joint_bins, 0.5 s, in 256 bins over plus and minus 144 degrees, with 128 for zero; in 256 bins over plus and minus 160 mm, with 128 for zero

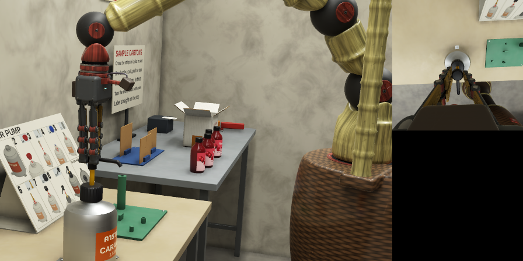R joints -51 35 19 68 0 59 28, 478 550 1016, 0 0 -100, 39 -92 0, 30. Torso joints 255. Camera -393 1386 1297, 56 -81 -18, -81 -58 6

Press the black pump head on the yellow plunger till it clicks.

128 129 129 128 128 127 128 39 128
